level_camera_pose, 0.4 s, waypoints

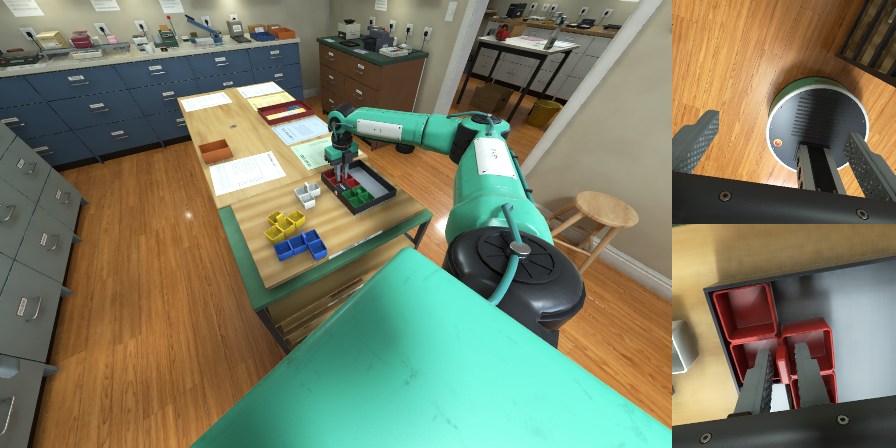R 20 504 685, 0 100 -1, 84 0 54, 20. L -442 315 9, 0 100 0, 73 0 68, 110. Camera 569, 0 75 66, 100 0 0
R505626421500600499584500554020 L390579252500600500573500568110

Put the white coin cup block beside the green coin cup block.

R505623421499600499584501554029
